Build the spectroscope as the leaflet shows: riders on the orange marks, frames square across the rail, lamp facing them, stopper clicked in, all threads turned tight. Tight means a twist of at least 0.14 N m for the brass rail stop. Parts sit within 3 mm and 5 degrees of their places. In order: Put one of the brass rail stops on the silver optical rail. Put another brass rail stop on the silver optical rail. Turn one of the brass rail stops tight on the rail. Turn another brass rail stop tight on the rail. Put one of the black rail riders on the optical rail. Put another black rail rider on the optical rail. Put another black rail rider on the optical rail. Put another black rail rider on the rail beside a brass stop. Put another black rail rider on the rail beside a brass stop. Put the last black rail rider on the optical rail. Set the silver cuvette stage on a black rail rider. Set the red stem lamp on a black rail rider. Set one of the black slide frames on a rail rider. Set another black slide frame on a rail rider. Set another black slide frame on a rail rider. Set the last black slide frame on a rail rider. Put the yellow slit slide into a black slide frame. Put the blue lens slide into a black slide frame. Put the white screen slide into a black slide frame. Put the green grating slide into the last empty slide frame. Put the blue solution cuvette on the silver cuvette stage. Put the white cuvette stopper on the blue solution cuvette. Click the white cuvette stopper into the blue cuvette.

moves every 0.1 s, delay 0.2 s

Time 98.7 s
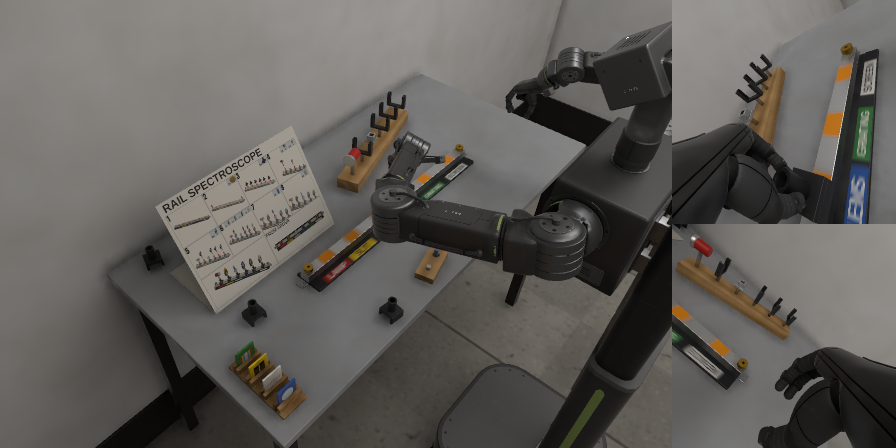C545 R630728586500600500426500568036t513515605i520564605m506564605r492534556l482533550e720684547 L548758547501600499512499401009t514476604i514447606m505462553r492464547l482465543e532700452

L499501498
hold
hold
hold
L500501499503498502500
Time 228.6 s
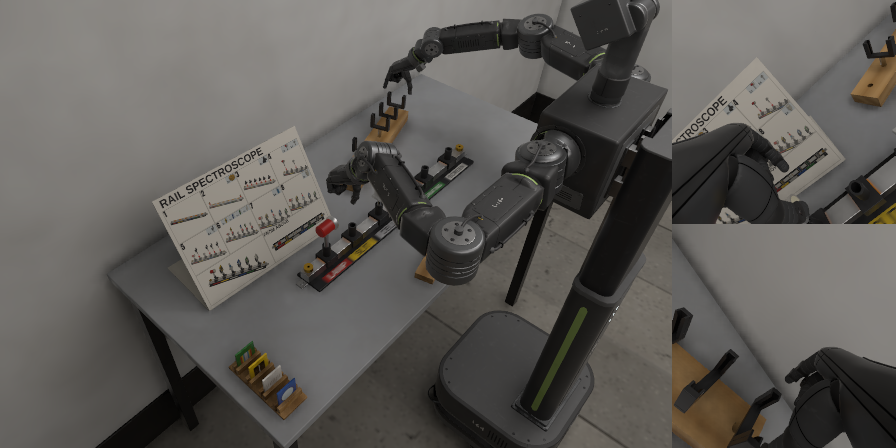C545 R550748649500600500410500543051t512496604i512583606m505536562r491534555l482533550e640686615 L506729498500600501574500432021t513484605i513437606m505463562r492466555l482467550e553684412

hold
hold
R501508499
R500516498
R500523498
R501523499e493511495
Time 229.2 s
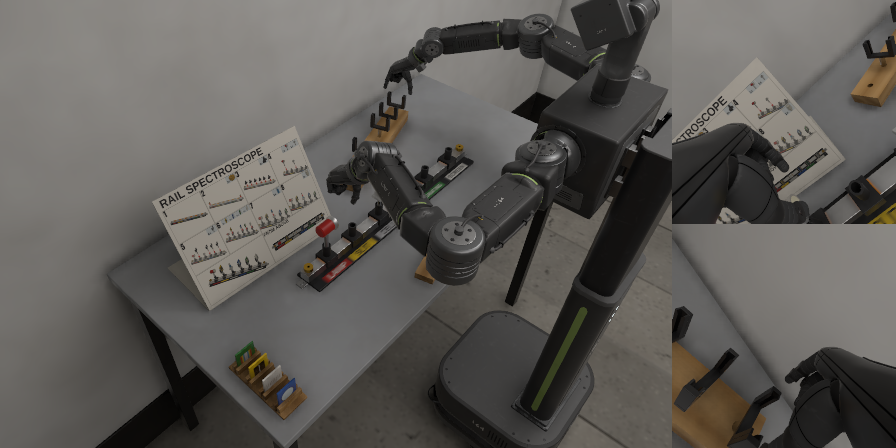C545 R550750649500600500410500543051t512496604i512583606m505536562r491534555l482533550e640687615 L506729498500600501574500432021t513484605i513437606m505463562r492466555l482467550e553684412

R502517500
hold
hold
hold
hold
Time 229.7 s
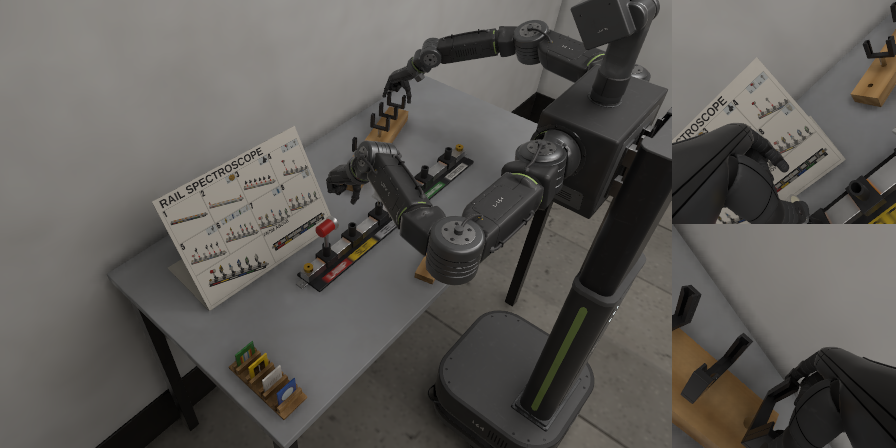C545 R550756649500600500410500543051t512496604i512583606m505536562r491534555l482533550e638690614 L506729498500600501574500432021t513484605i513437606m505463562r492466555l482467550e553684412

Rt500506500i500497500
hold
Ri500497499
Rt500505500i500497499
Rt500505500i500497500
Rt500505500i500494500
Rt500501500i500494500
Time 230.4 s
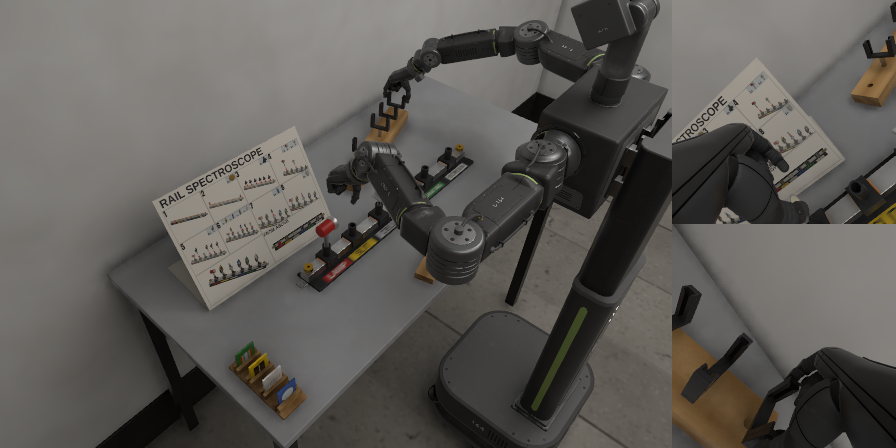C545 R550756649500600500410500543041t512503604i512578605m505536562r491534555l482533550e638690614 L506729498500600501574500432021t513484605i513437606m505463562r492466555l482467550e553684412

Rt500503500i500496500
Rt501510500i501491501m500500498r500501498l501500498
Rt501517499i501486500m500500497r500500497
R502498499
R502496499t501517499i501484499m500500497r500500498l501500498
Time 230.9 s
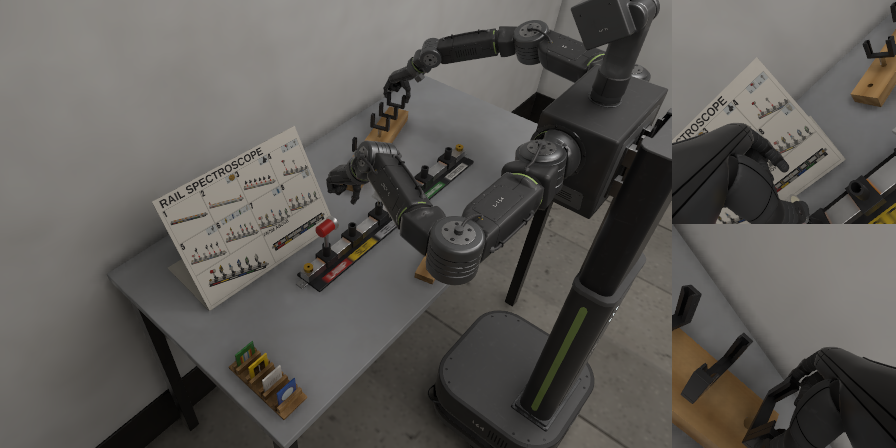C545 R550756649500600500410500543038t512505604i512575605m505536561r491534554l482533549e638690614 L506729498500600501574500432021t513484605i513437606m505463562r492466555l482467550e553684412

R502489499r500500498
R502480499m500500497r500500498l500500498
R502470499r500500498l500500498
R503463497500501500500
R508463488499502500500i501485500m500500498r500500498l500501498
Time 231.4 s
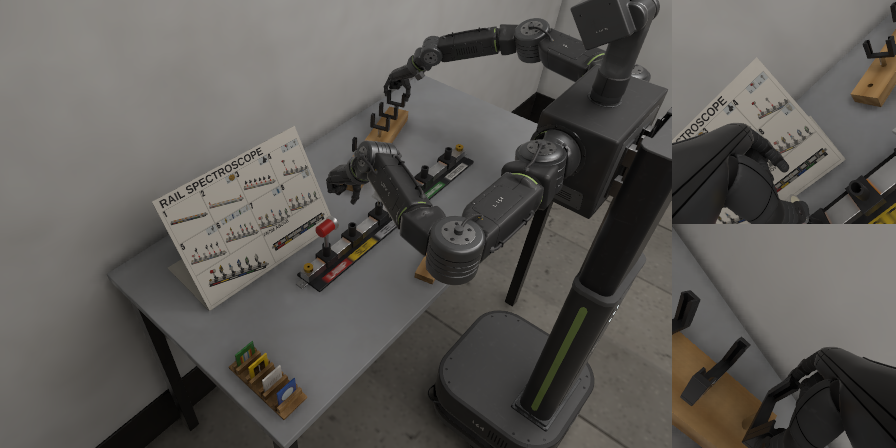C545 R550753649500600500410500543038t513505604i512574605m506536556r492534551l482533546e639687615 L506729498500600501574500432021t513484605i513437606m505463562r492466555l482467550e553684412

R517469472499504500500
R526478457500506500500e531462509
R533484445500507500500m500501498r500501499l500501499e534464508
R537488440499508500500e531468505
R538490437499509500500e526475503
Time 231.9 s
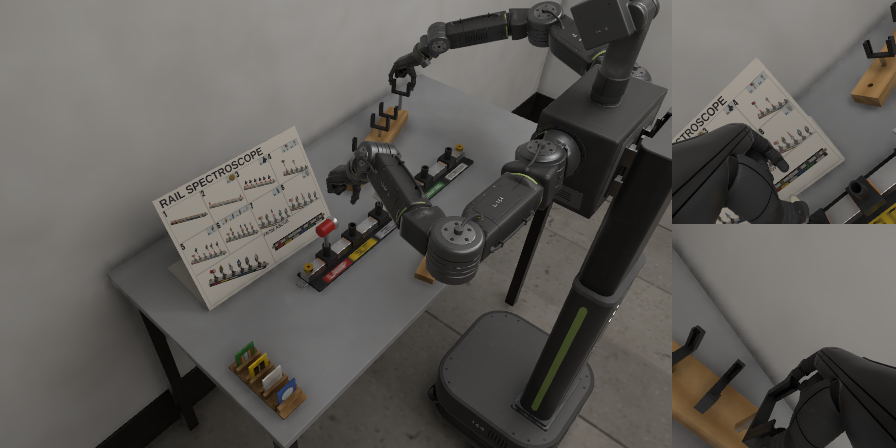C545 R555740639500600501412499547037t513506604i512575605m506536554r492534549l482534544e650673618 L506729498500600501574500432021t513484605i513437606m505463562r492466555l482467550e553684412

R538491437499509500500e522481502
R538491437499509500500r500501499l500501499e516485500
R537490437499508499500e511487499
R537491437499508499500e504488497
R536491439499508499500e499488496
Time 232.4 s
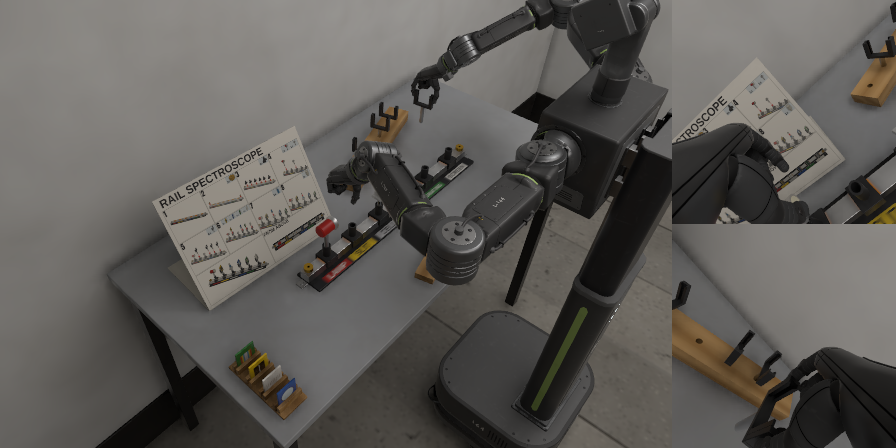C545 R572735611499600501420498559038t513506604i512575605m506537553r492535547l482535543e660665619 L506729498500600501574500432021t513484605i513437606m505463562r492466555l482467550e553684412

R534492443499508499500e494489495
R528500454499506499500e490494496
R518512470499504499500
R510518485
R505514494
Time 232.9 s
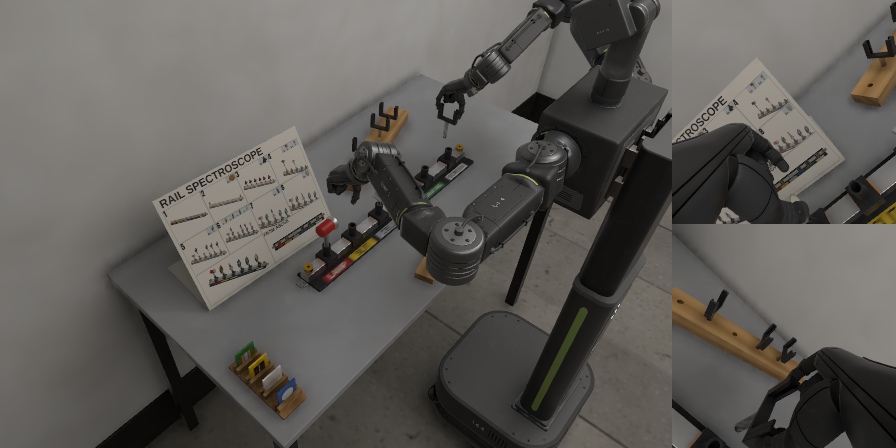C545 R584733590499600501426499567038t513506604i512575605m506537553r492535547l482535543e658661618 L506729498500600501574500432021t513484605i513437606m505463562r492466555l482467550e553684412

hold
R502501499
hold
hold
hold
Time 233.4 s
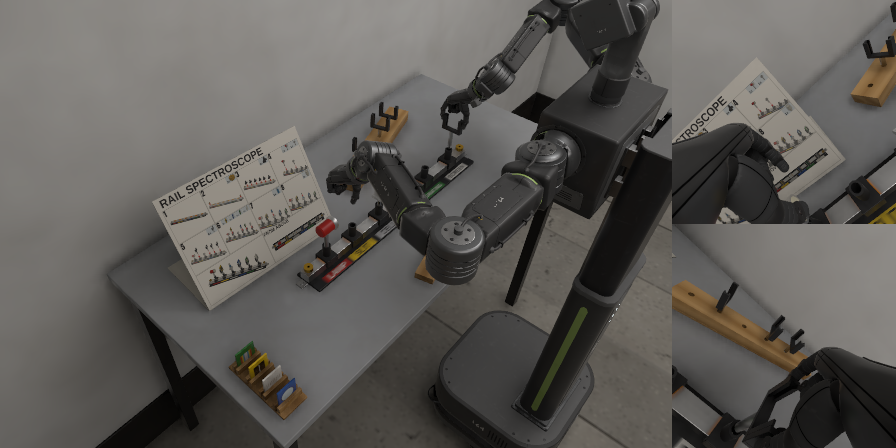C545 R586737588500600500426500568038t513506604i512575605m506537553r492535547l482535543e656663618 L506729498500600501574500432021t513484605i513437606m505463562r492466555l482467550e553684412

R501502501501500501500
R502504501
R502505500
R502506500
R502506500
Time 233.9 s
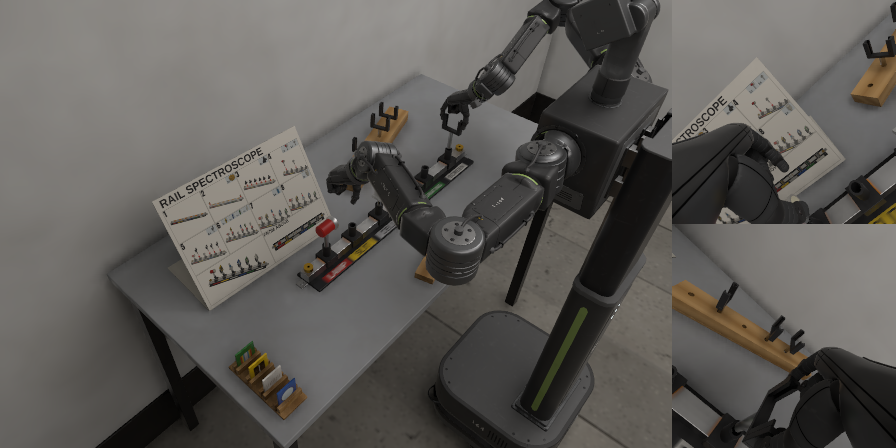C545 R585738588499600501426499568038t513506604i512575605m506537553r492535547l482535543e655664618 L506729498500600501574500432021t513484605i513437606m505463562r492466555l482467550e553684412

R502506500
R502506500
R501506500
R501506500
R501506500
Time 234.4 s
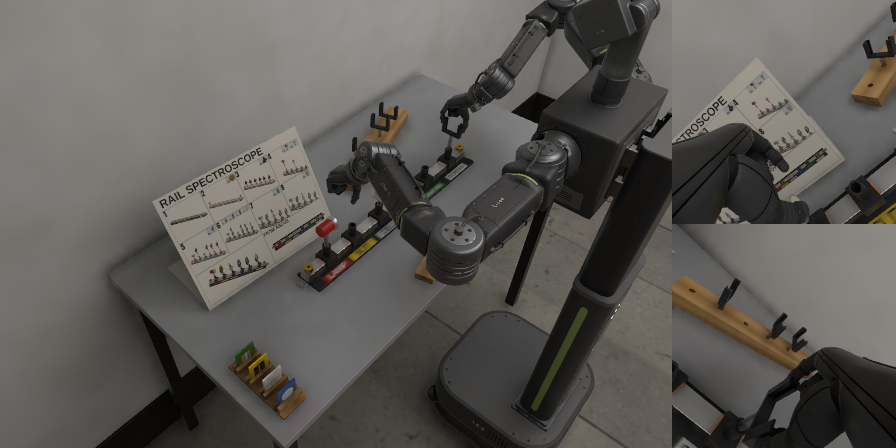C545 R586741588499600501426499568038t513506604i512575605m506537553r492535547l482535543e655666619 L506729498500600501574500432021t513484605i513437606m505463562r492466555l482467550e553684412

R502506500
R502506500
R501506500
R501506500
R501506500e496502499
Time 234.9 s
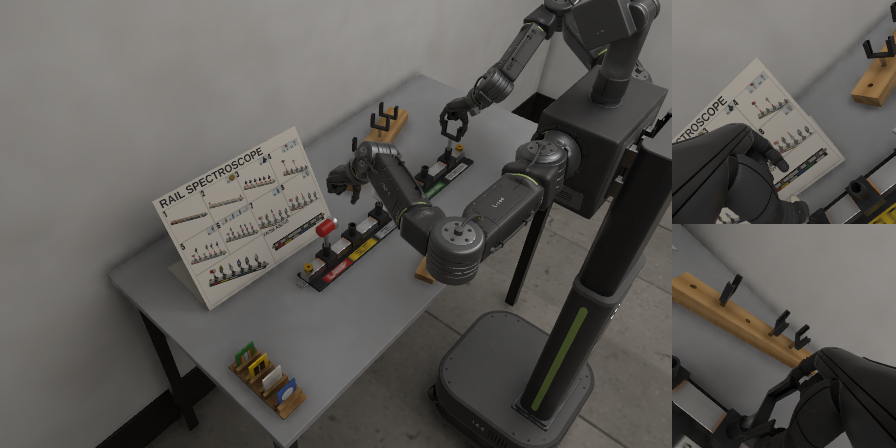C545 R586744588499600501426499568038t513506604i512575605m506537553r492535547l482535543e654668619 L506729498500600501574500432021t513484605i513437606m505463562r492466555l482467550e553684412

R502506500e497502499
R502506500e498502500
R502506500e498504500
hold
hold
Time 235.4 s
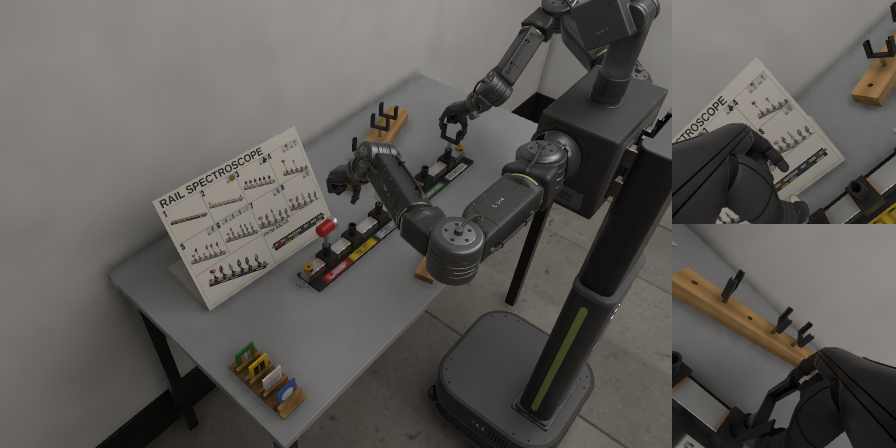C545 R586747588499600501426499568038t513506604i512575605m506537553r492535547l482535543e653670619 L506729498500600501574500432021t513484605i513437606m505463562r492466555l482467550e553684412

hold
Rt500512500i501488500r500501500
R501500500t500504500i500496500
Rt500499500i500501500r500499500
R501499500t500499500i500501500r500499500
R502489500t500498500i500502500
R501478500t500498500i500502500
R499467502t500494500i500505500m500500502r500500501l500499501
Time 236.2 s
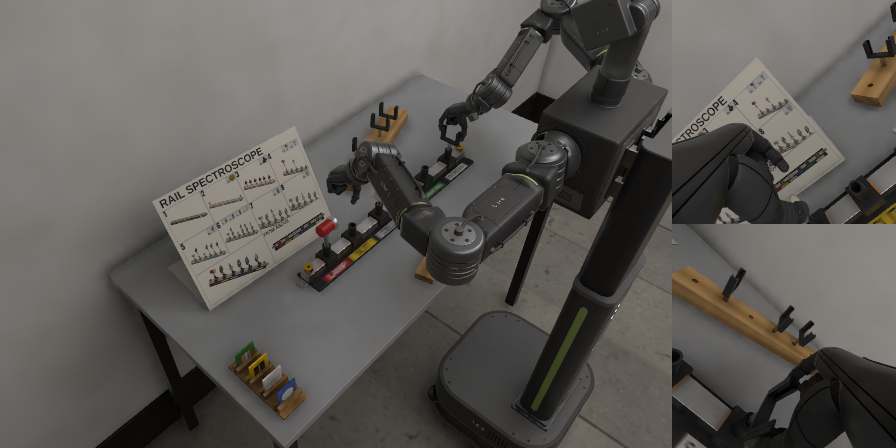C545 R585748588499600501426499568041t512503604i512577605m506537553r492535547l482535543e653669619 L506729498500600501574500432021t513484605i513437606m505463562r492466555l482467550e553684412

R495464507500499501500t500493500i500505500m500500505r500498502e511478497
R483472520500496500500r500499505l501498504e509484498
R471485533500494500500m500500505r500499504l500499503e504493499
R463497541500492500500m500500505l501499505e498501500
R460502545500492500500r500500502
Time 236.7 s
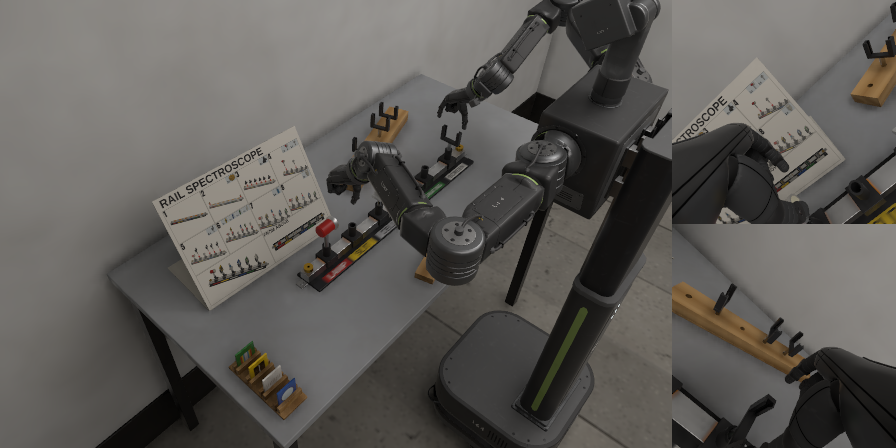C545 R582736591499600501425499566051t512496604i512583605m506537557r492534551l482534545e657663618 L506729498500600501574501432021t513484605i513437606m505463562r492466555l482467550e553684412

R458507547500491500500l500500503
R456510549501491501500m500500501r500500502
R454513551501490501500l500500501e474519496
R453514552501490501500r500500502e469520493
R454515551500491501500e465523490
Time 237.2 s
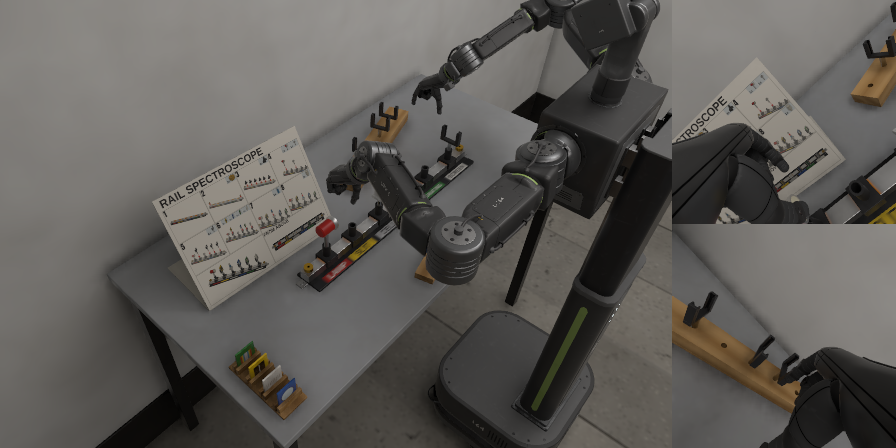C545 R564738610500600500417500556052t512496604i512583605m506537562r492533554l482533550e650667617 L506729498500600501574500432021t513484605i513437606m505463562r492466555l482467550e553684412

R457517548501491501500
R465519540501493502500
R475519530501495502500
R487514517
R495508507501499501500
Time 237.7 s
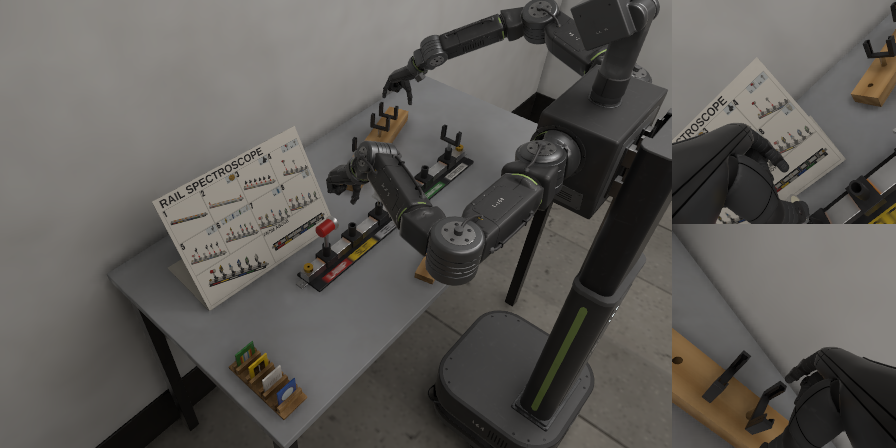C545 R545745630500600499410501545052t512496604i512583605m506537562r492533555l482533550e637679613 L506729498500600501574500432021t513484605i513437606m505463562r492466555l482467550e553684412

hold
R501501500
hold
hold
R502508500
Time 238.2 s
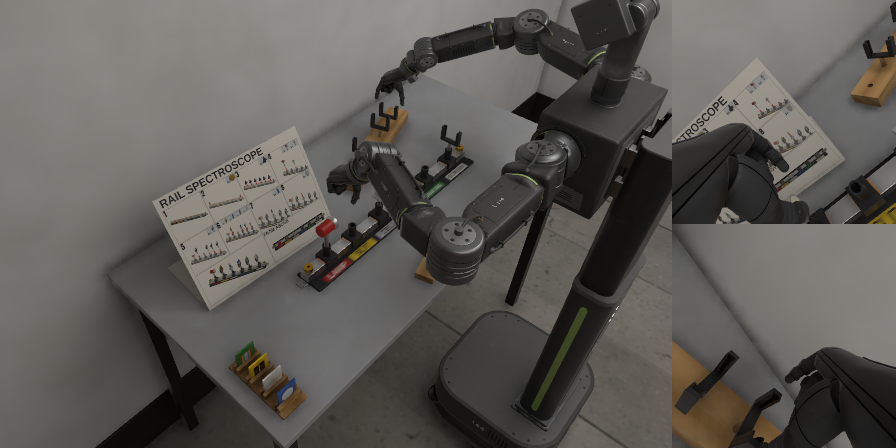C545 R542748633500600500410500543052t512496604i512583605m506537562r492533555l482533550e635682612 L506729498500600501574500432021t513484605i513437606m505463562r492466555l482467550e553684412

R502515500
R502522500
R501522500
R502516499
R502508499
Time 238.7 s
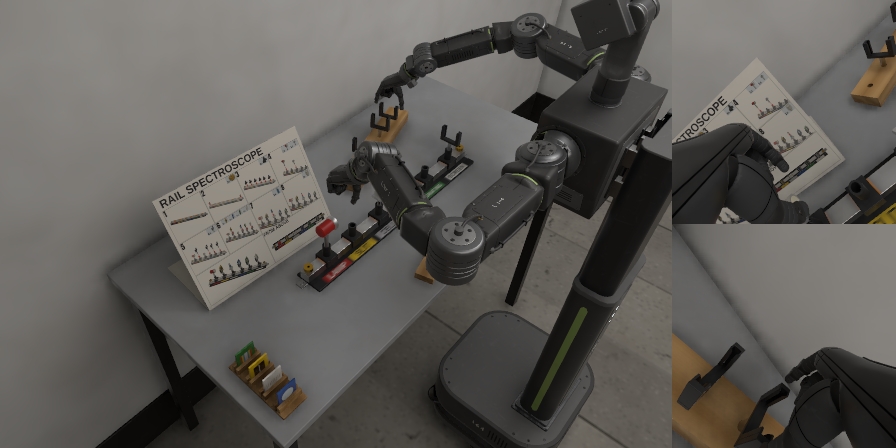C545 R542754633500600500410500543052t512496604i512583605m506537562r492533555l482533550e634685612 L506729498500600501574500432021t513484605i513437606m505463562r492466555l482467550e553684412

R502502499500500500500
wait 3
Rt500505500i500495500
hold
Rt500505500i500495500
Rt500504500i500495500
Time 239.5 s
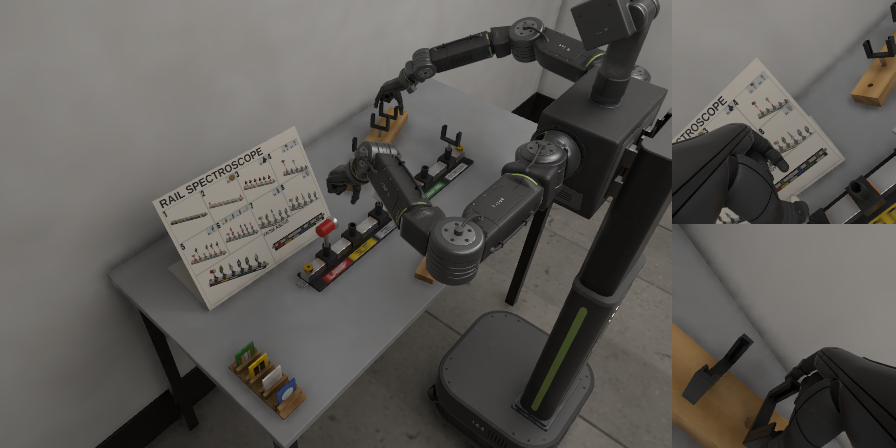C545 R542756633500600500410500543047t512498605i512580605m506537562r492533555l482533550e634687611 L506729498500600501574500432021t513484605i513437606m505463562r492466555l482467550e553684412

Rt500505500i500495500
Ri500495500
Rt500502500i500498500
Rt501508500i501492500m500500499r500500499l500500499
Rt501514500i501486500m500500497r500500497l500500498
Rt501515500i501484500l501500498
R502498500t500516499i501483499m500500497l501500498
R502496500m500500497r500500498l501500498
R502489500r500500498l500500498
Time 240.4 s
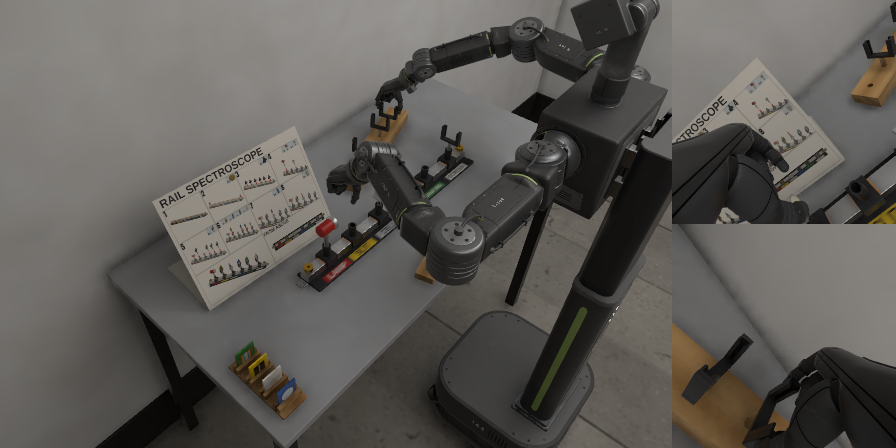C545 R542756633500600500410500543039t513504605i513573606m506537559r492533553l482533548e634687611 L506729498500600501574500432021t513484605i513437606m505463562r492466555l482467550e553684412

R501479500m500500497r500500498l500500498e501488500
R502469498t501517500r500500498l500500498e503480501
R503462495
R507463485500502500500m500500498r499501498l500501498
R512468468500504500500
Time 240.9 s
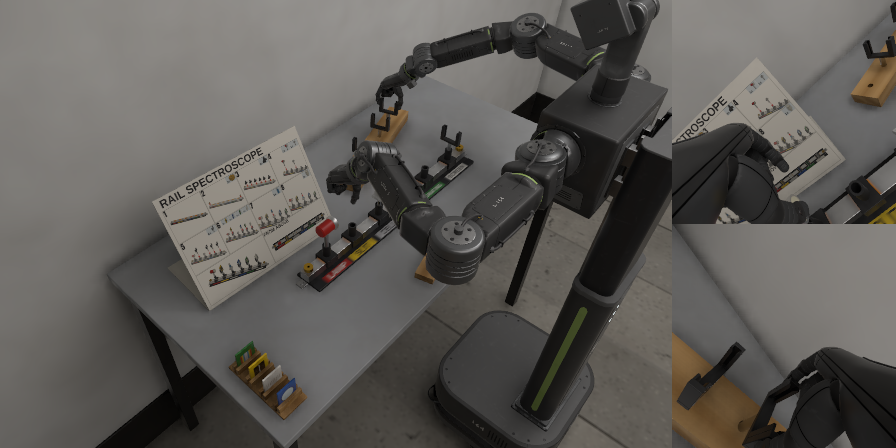C545 R542749633500600500410500543039t512504604i513573605m506537555r492533550l482533545e635681612 L506729498500600501574500432021t513484605i513437606m505463562r492466555l482467550e553684412

R518477453500506500500
R521484443499507500500
R522488440499507500500m500501499r500501499l500501499e506474497
R522490438499508499500e501477494
R523491435499508499500e496480492
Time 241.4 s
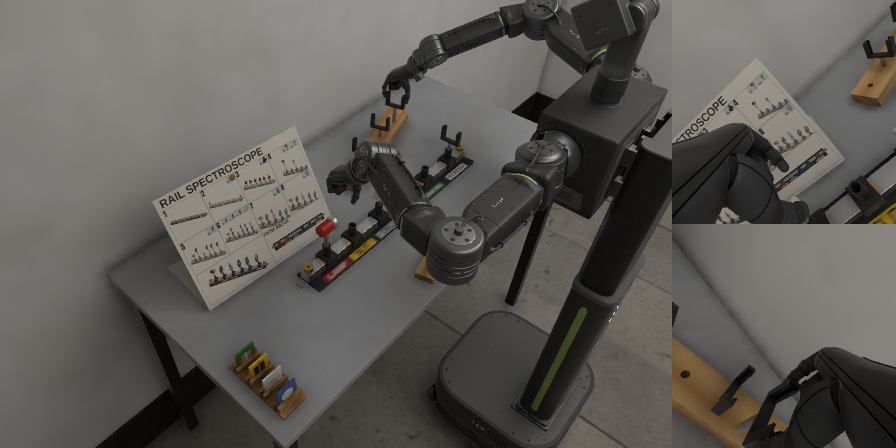C545 R548738617499600500413499550039t512504605i513573605m506537553r491534548l482534544e640668613 L506729498500600501574500432021t513484605i513437606m505463562r492466555l482467550e553684412

R524492432499508499500e492482490
R525491430499509500500e487482486
R526492429500509499500
R525492431500509499500
R523492434500508499500
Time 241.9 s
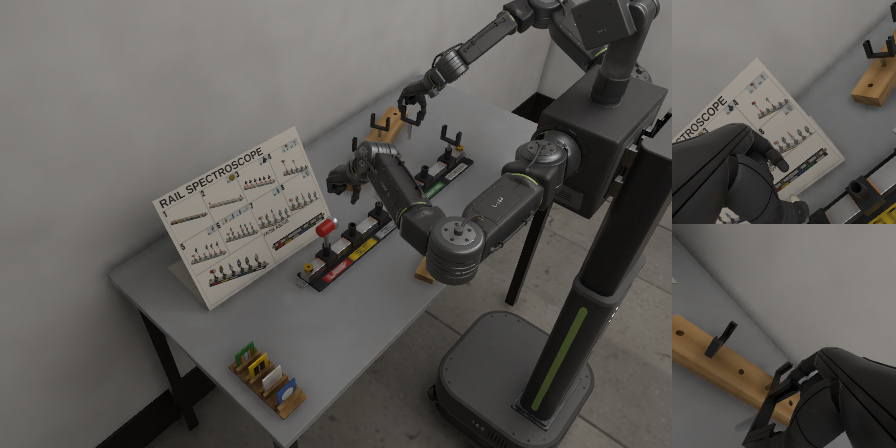C545 R557734589499600500420499560039t512504605i513573605m506538553r492535547l482535543e637659609 L506729498500600501574500432021t513484605i513437606m505463562r492466555l482467550e553684412

R519500447499506500500e477494480
R514513465499504500500
R508518482
R504514493
hold
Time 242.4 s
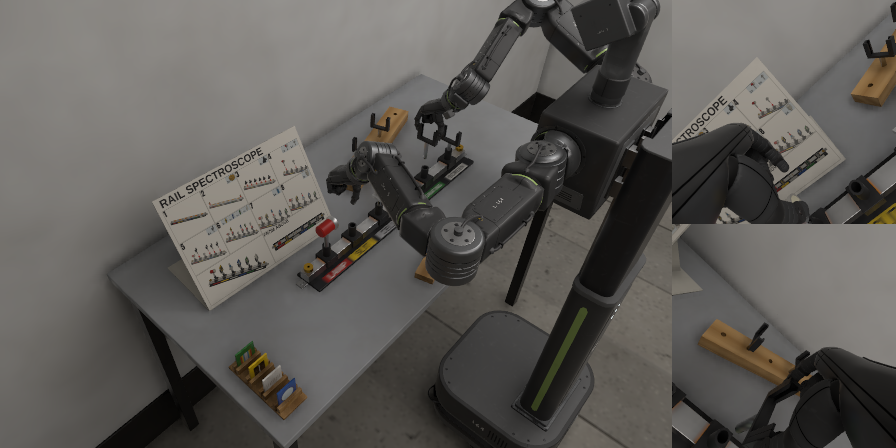C545 R565735567499600500426499567039t512504605i513573605m506538553r492535547l482535543e629658602 L506729498500600501574500432021t513484605i513437606m505463562r492466555l482467550e553684412

R502501499
hold
hold
hold
R501500500
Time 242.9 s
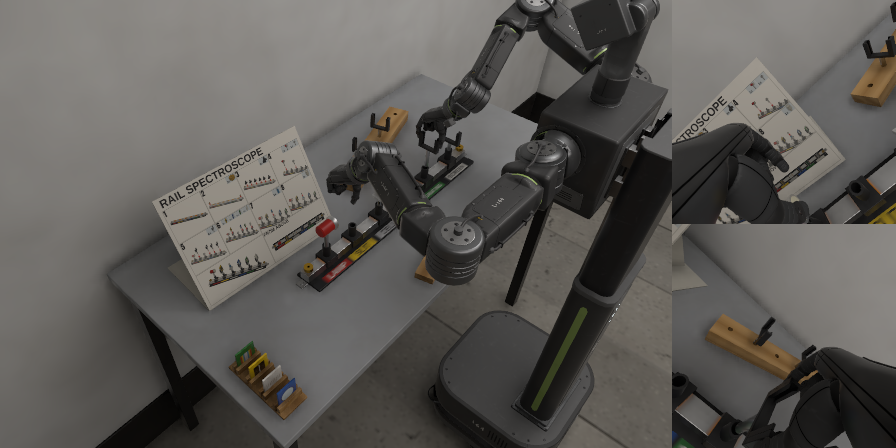C545 R565737566499600500426500568039t512504605i513573605m506538553r492535547l482535543e628659601 L506729498500600501574500432021t513484605i513437606m505463562r492466555l482467550e553684412

R500501500500501500500
R500502500
R500503500
R500504500
R501505500
R501505500
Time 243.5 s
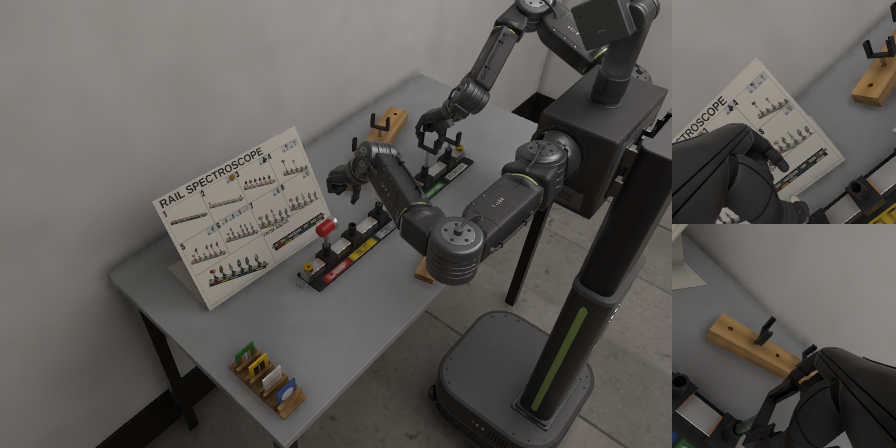C545 R565739566500600500427500568039t512504605i513573605m506538553r492535547l482535543e627660601 L506729498500600501574500432021t513484605i513437606m505463562r492466555l482467550e553684412

R501505501
R501506501
R502506500
R502506500
R502506500
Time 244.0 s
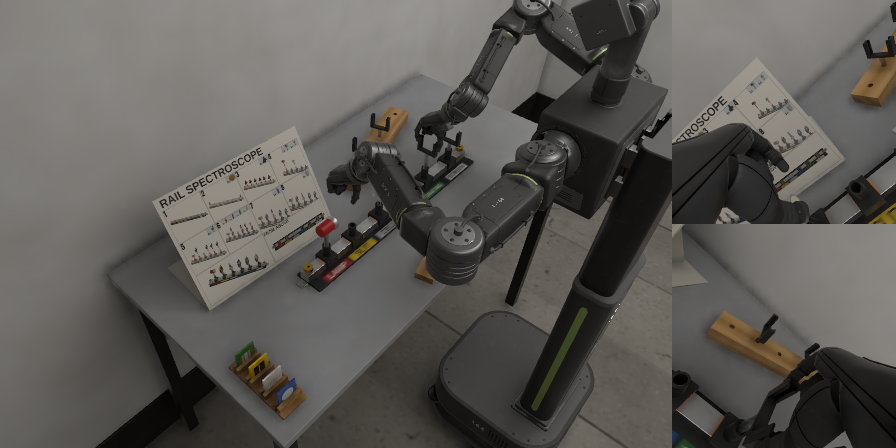C545 R565741566500600500427500568039t512504605i513573605m506538553r492535547l482535543e626662601 L506729498500600501574500432021t513484605i513437606m505463562r492466555l482467550e553684412

R501506500
R501506500
R501506500
R502506500
R502506500
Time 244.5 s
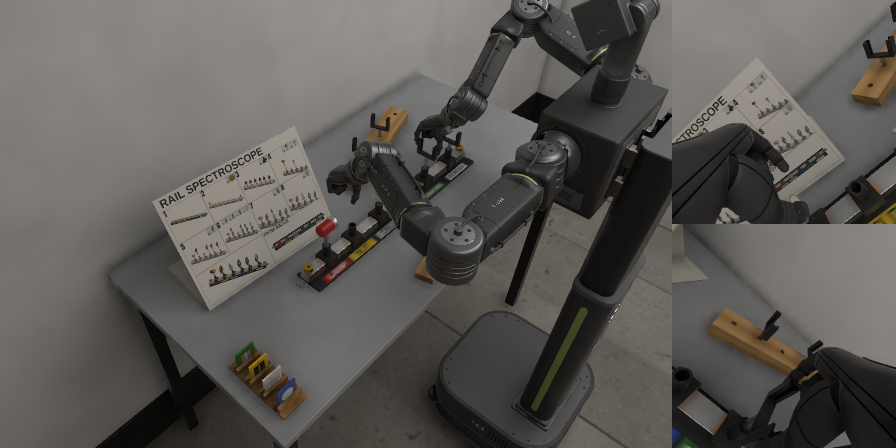C545 R565744566500600500427500568039t512504605i513573605m506538553r492535547l482535543e625664601 L506729498500600501574500432021t513484605i513437606m505463562r492466555l482467550e553684412

R502506500e497502498
R502506500
R501505500
R501503500
hold
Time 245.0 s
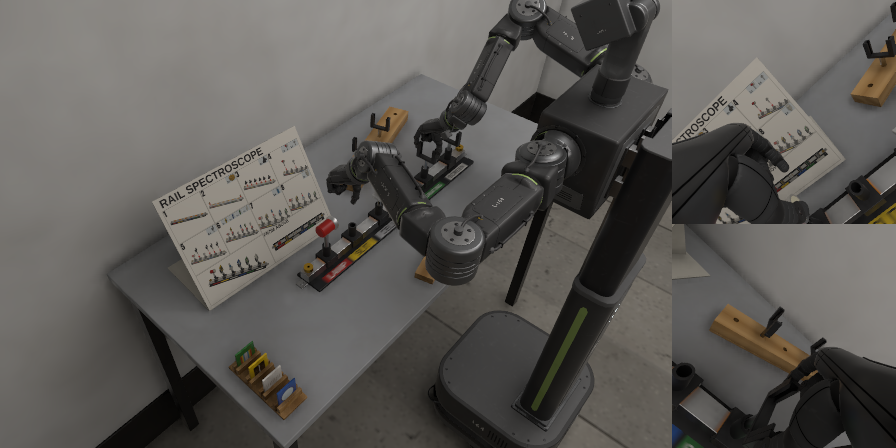C545 R565747566500600500427500568039t512504605i513573605m506538553r492535547l482535543e624665601 L506729498500600501574500432021t513484605i513437606m505463562r492466555l482467550e553684412

R502500500
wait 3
Rt502513500i501488500r500501500 L504503517500498500500t500502500i500498500
Rt500504500i500496500 L507506535500497500500t500508500i500492500
Rt500499500i500501500r500499500 L510510553500495500500t500513500i500487500
R501498501i500501500r500499500 L511512563500494500500t500517500i500484500
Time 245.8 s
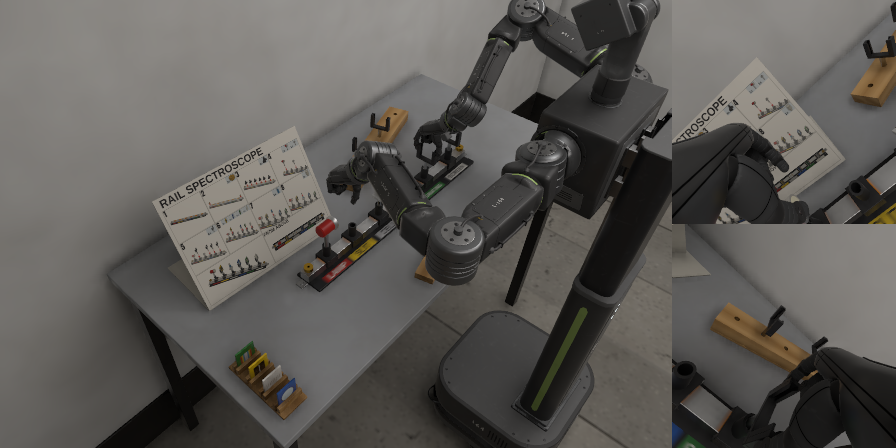C545 R565748566500600500427500568039t513504605i513573606m506538553r492535547l482535543e624666601 L507729501500600501574500433022t513485605i513436606m505463562r492466555l482467550e550685416

R501488500t500498500i500501500 L512514567500493500500t500514500i500487500
R502477501t500498500i500502500 L513514569500493501500
R507467505t500494500i500507500m500500501r500500501l500500501 L513514569500493501500
R514465512i500507500m500499505l500499501e523473508 L513513569500493501500e475513571
R528472527i500505500r500500504l500498504e537472515 L514514569501493501500e481507573
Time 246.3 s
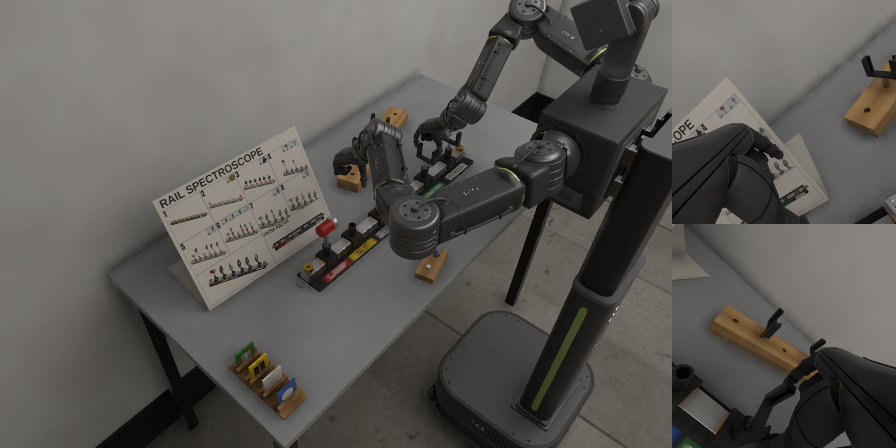C545 R565743566500600500427500568044t513500605i512576605m506538553r492535547l482535543e626662601 L510735527501600500580499440052t513504605i513417606m505463562r492466555l482467550e534691440

R540482540m500500505r500499504l500499503e550478524 L514513569501494501500e486497575
R550490550m500500505l501498503e563488531 L514513569501494501500e492488576
R554494554l501499503e571496532 L513513569500494501500e499482579
R555495555500500499500m500499503r500500502e578501529 L512513569500493501500e506484579
R555495554e585512527 L511513567500493501500e513488578
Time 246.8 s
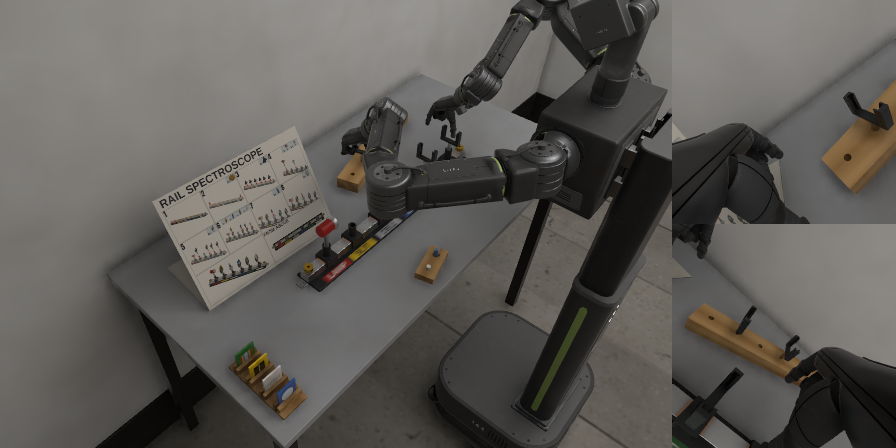C545 R578734580499600500427499568052t512495605i512583606m506537560r492534552l482533547e648654612 L515742557501600500585499448052t513505605i513417606m505463562r492466555l482467550e528689472

R555495554r500500502l500500501e591528523 L510511561501493501500e518493571
R555495554500500499500r500500502e596540516 L509510552501495501500e519498560
R555496554l500500501e597549506 L506506534
R555495554e592547493 L503502516
R554495554e583546483 L501500504501499500500
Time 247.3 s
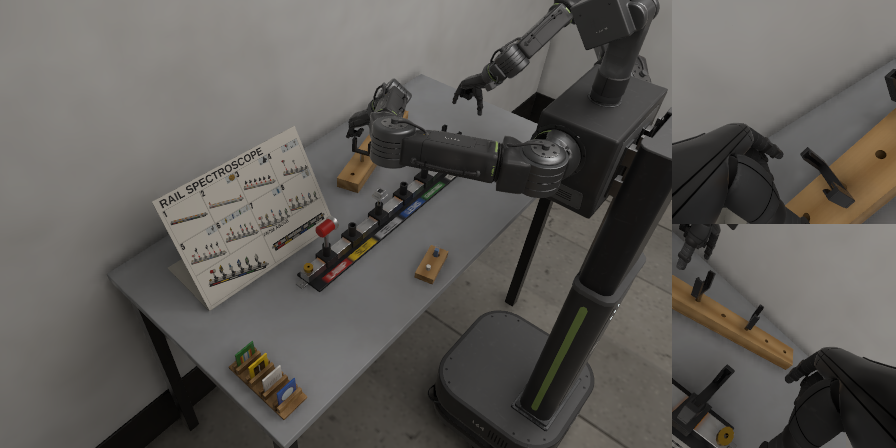C545 R603732606500600499427500568051t513496605i512583606m506536562r492534555l482532549e687665620 L520748585500600499590500456052t513505605i513417606m505463562r492466555l482467550e534686500

R553494553
R553494554501500499500 L499499498
R553494553
R549495550
R543496542
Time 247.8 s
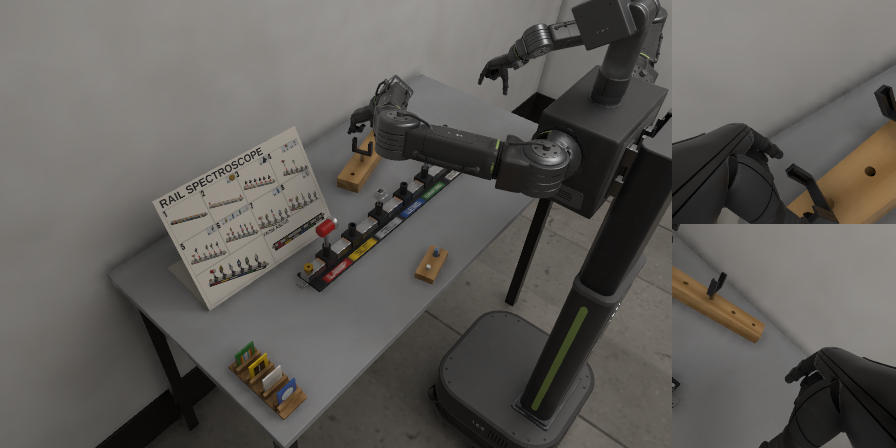C545 R626730630500600499426501568051t513496605i512583606m506536562r492534555l482532550e719683611 L520748586500600500590500457052t513505605i513417606m505463562r492466555l482467550e535687501

R528497527
R514498513
hold
hold
hold
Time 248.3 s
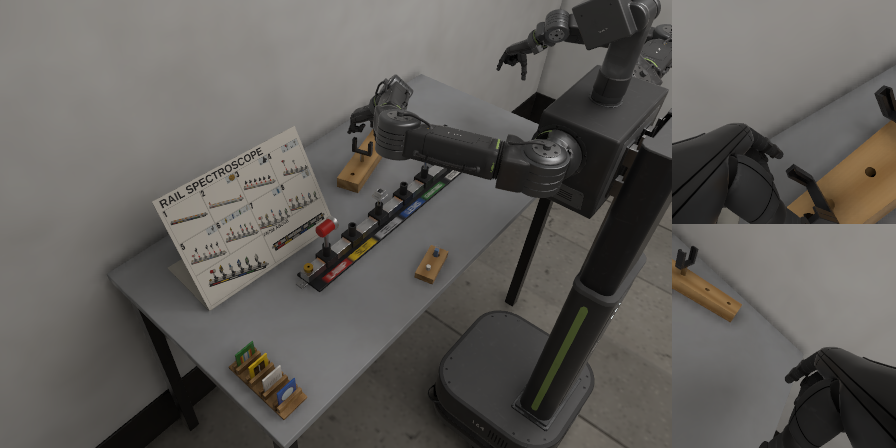C545 R637729642500600499426501568051t513496605i512583606m506536562r492534555l482532550e727688605 L520748586500600500590500457052t513505605i513417606m505463562r492466555l482467550e535687501

hold
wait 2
R499499497 L499500498
hold
hold
L500499498
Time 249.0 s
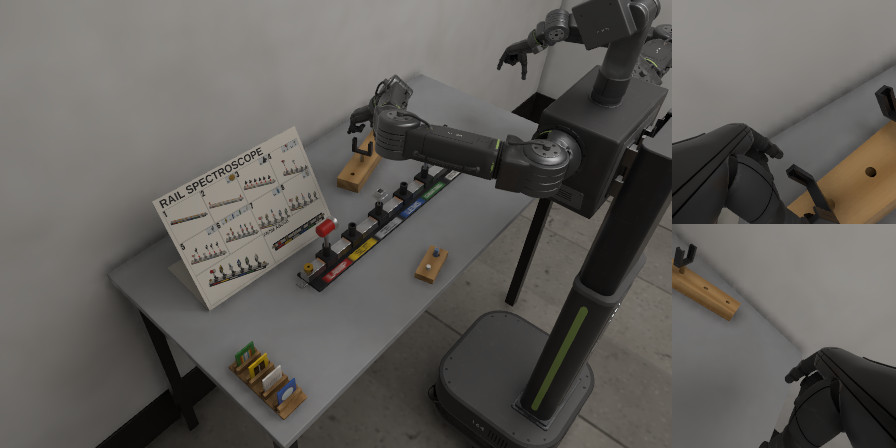C545 R637729642500600500426501568051t513496605i512583606m506536562r492534555l482532550e727688605 L520748586500600500590500457052t513505605i513417606m505463562r492466555l482467550e535687501

L500499498
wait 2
L500507498
L501515498
L501522498500501501500
L501523499
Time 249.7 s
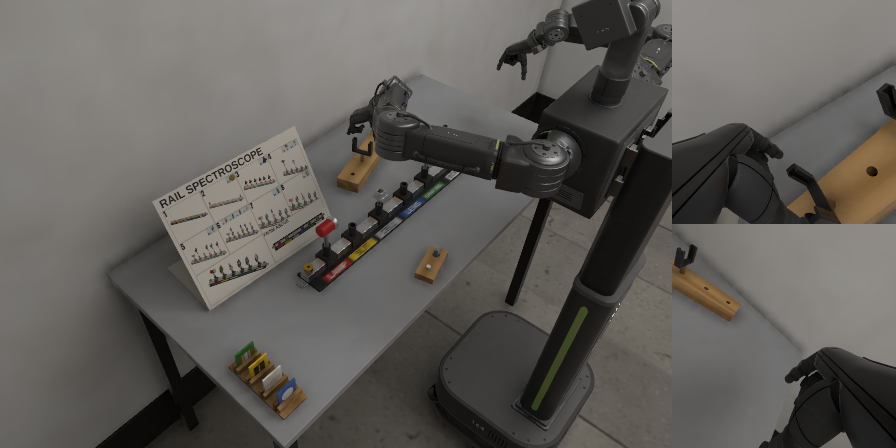C545 R637729641500600500426501568051t513496605i512583606m506536562r492534555l482532550e727688605 L520750586500600500590500457052t513505605i513417606m505463562r492466555l482467550e535688501

L501517498
hold
L500502498
hold
hold
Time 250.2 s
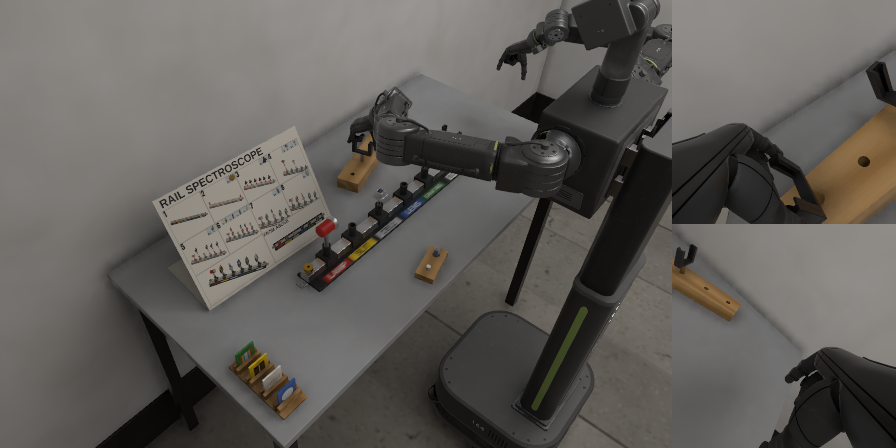C545 R637729641500600500426501568051t513496605i512583606m506536562r492534555l482532550e727688605 L520756586499600500590501456052t513505605i513417606m505463562r492466555l482467550e535691501

Lt500496500i500503500
hold
Lt500496500
Lt500496500i500503500
Lt500496500i500503500
hold
Lt500497500i500503500
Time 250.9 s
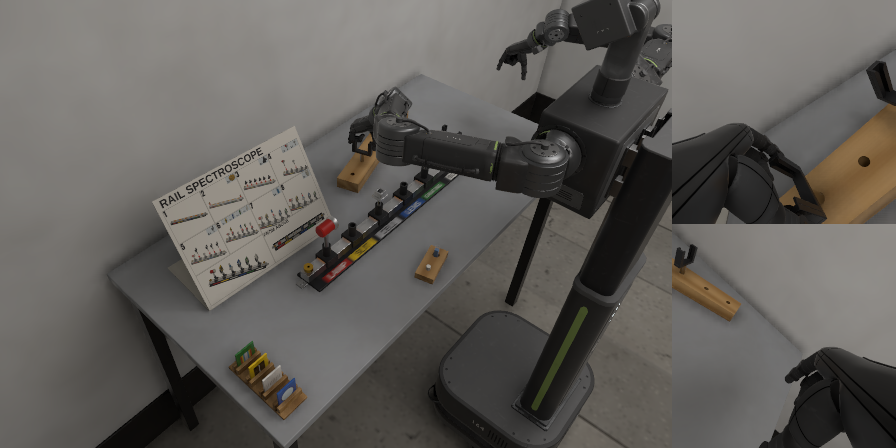C545 R637729641500600500426501568051t513496605i512583606m506536562r492534555l482532550e727688605 L520756586499600500590501456043t513498605i513422606m505463562r492466555l482467550e535691502

Lt500497500
Li500503500
Li500501500
Lt500492500i500507500m500500498r500500499l500500498
Lt500486500i500513500m500500497r500500497
L500498498t500486500i500514500l501500498
L500496498t501484499i501515499m500500497l501500498
L500489499r500500498
L500479499m500500497r500500498l500500498
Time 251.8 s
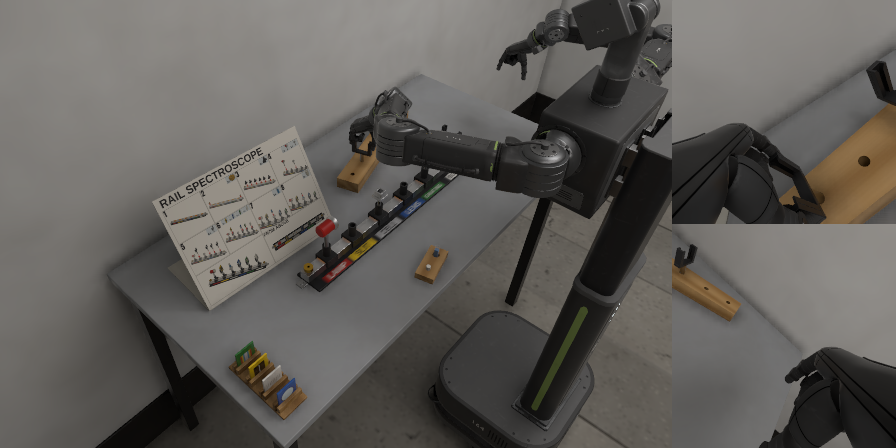C545 R637729642500600500426501568051t513496605i512583606m506536562r492534555l482532550e727688605 L520756586499600500590501456038t513495605i512425606m505463559r492466552l483467548e535691501

L500468497t500485499r500500498l500500498
Re498499501 L500461493e496476492
L498462479500502500500m500500498r499500498l500500498e492468480
L495471458500504499500e486471459
L493480439500506499500e483479439
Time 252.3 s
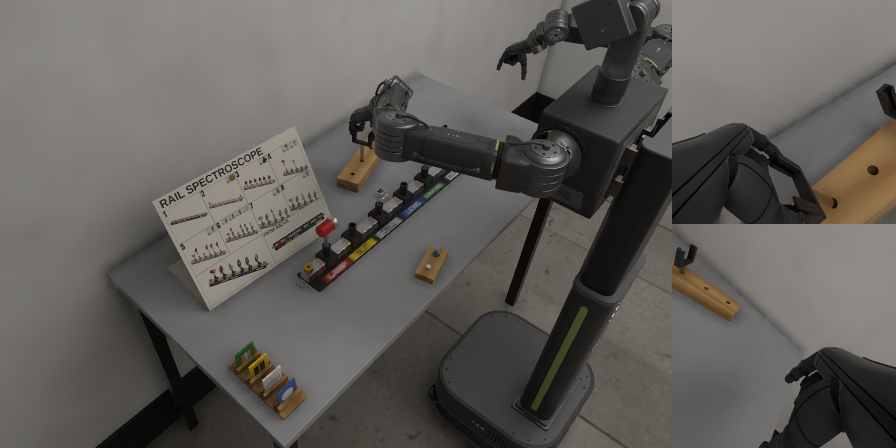C545 R637729642500600499426501568051t513496605i512583606m506536562r492534555l482532550e727688605 L519742582499600500589501455038t513495605i513426605m505463555r492466549l482467545e533684498

L492487427500508499500i501515500m500499498r500499499l500499499e485487426
L491490423500508499500e491492422
L491490422499509499500
R500499499 L492490422499508499500
L492490422499508499500t501485499r500499499l500499499
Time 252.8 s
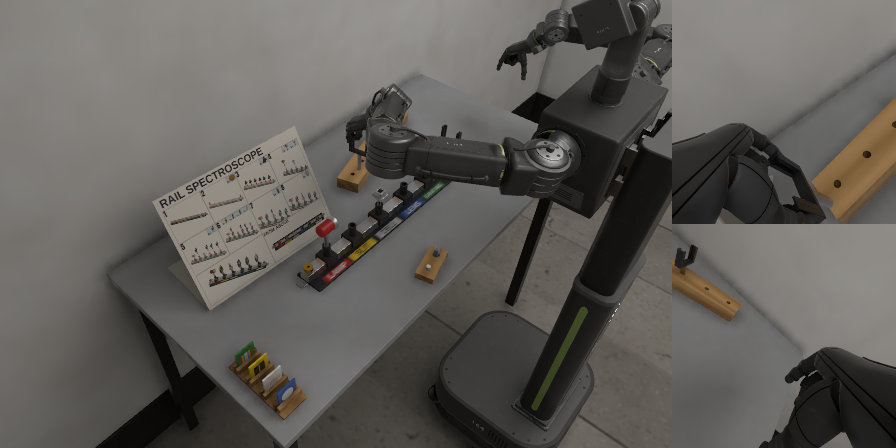C545 R637729641500600499426501568051t513496605i512583606m506536562r492534555l482532550e727689605 L516737556500600501585501447038t513495605i513425605m505462553r492465548l482466543e528678468

L492491422499508499500
L491491422499509499500
L492492424500508499500
L492493428500508500500
L494500441500506500500
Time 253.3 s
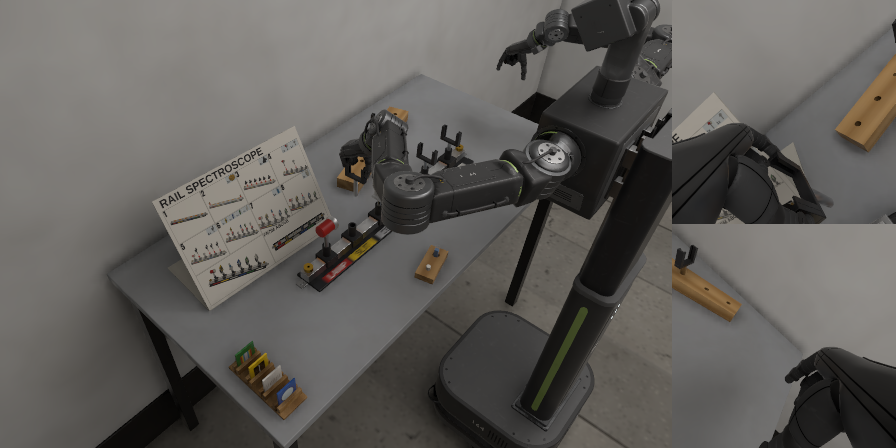C545 R637729641500600499426501568051t513496605i512583606m506536562r492534555l482532550e726689605 L512733523500600501577500437038t513495605i513425606m505462553r492464547l482465543e537682432

L496512459499505500500
L498517478
L500514490
hold
hold
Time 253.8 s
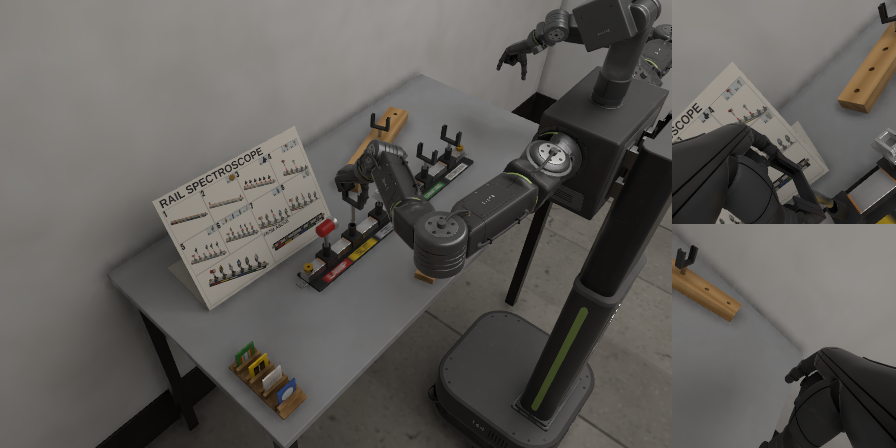C545 R637729641500600500426501568051t513496605i512583606m506536562r492534555l482532550e726689605 L511737507500600500573500432038t513495605i513425606m505462553r492464547l482465543e548686418

L501499499
hold
hold
L501501499501499501500
L501504499
L502506499
